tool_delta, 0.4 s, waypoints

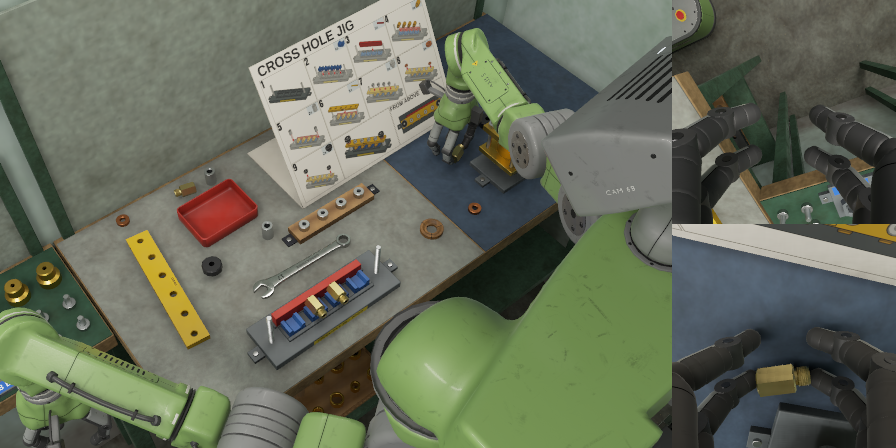R 250 1194 1122, 0 100 0, 61 0 79, 33, tips 18 -24 146, 18 25 146, -18 27 147, -18 -28 147. L -366 1076 447, 0 100 0, -97 0 -25, 35, tips 18 26 147, 18 -25 146, -18 -26 146, -18 25 146. Base. Camera 1210, 1 79 61, 100 -1 0

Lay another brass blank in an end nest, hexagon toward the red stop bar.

R502490500500500502486t500503499i500494498m500491497r500510497 L500500500500500500499t500500500i500499500m500500500r500500500 B500500500
